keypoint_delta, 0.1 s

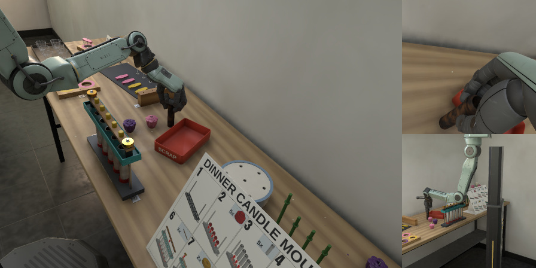R -50 594 918, 3 100 -1, 98 -4 -18, 20, tips 20 37 148, 30 76 149, 8 76 150, -13 48 78. Base. Camera 689, 7 61 79, 99 -11 0

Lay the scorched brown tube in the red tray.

R501490500517500496483501502t501519494i499491497m499490496r500500497 B500500500
